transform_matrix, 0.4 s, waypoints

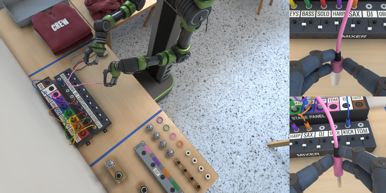R 504 -82 952, 77 0 -64, 1 -100 1, 7, tips 0 -13 144, 12 9 146, -12 12 146. L 488 88 928, 60 0 -80, -7 -100 -5, 10, tips 0 14 144, 12 -11 147, -12 -15 146. Base. Camera 693 557 2020, -29 -22 -93, -77 63 9
right matrix: 0.635 0.012 0.772 0.504 0.018 -1.000 0.000 -0.082 0.772 0.014 -0.635 0.952; gripper: 0.007; thumb: 0.000 -0.013 0.144; index: 0.012 0.009 0.146; middle: -0.012 0.012 0.146
left matrix: 0.797 -0.067 0.600 0.488 -0.087 -0.996 0.003 0.088 0.598 -0.055 -0.800 0.928; gripper: 0.010; thumb: 0.000 0.014 0.144; index: 0.012 -0.011 0.147; middle: -0.012 -0.015 0.146
base: 0.000 0.000 0.000

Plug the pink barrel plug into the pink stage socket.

right matrix: 0.509 0.015 0.860 0.520 0.020 -1.000 0.006 -0.080 0.860 0.015 -0.510 0.982; gripper: 0.000; thumb: 0.000 0.003 0.137; index: 0.012 -0.005 0.139; middle: -0.012 -0.003 0.139
left matrix: 0.625 -0.032 0.780 0.519 -0.055 -0.998 0.003 0.102 0.778 -0.045 -0.626 0.980; gripper: 0.000; thumb: 0.000 -0.002 0.137; index: 0.012 0.005 0.140; middle: -0.012 -0.002 0.141
